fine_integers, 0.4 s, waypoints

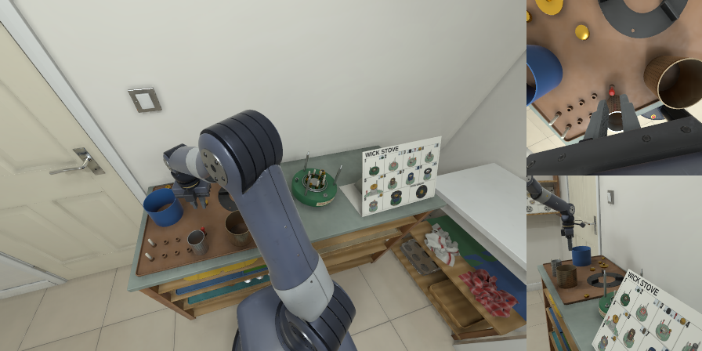R 480 246 174, -1 -2 -100, -22 -98 2, 21. Base. Head -16 45. Camera 19 132 747, 68 -19 -71, -27 -96 0
47954,24604,17441,31070,-3382,-73,2058,0,0,0,-2743,7904

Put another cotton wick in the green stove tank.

46767,38870,13450,31322,-1156,-33,2058,-10,-17,-1,-2739,7904
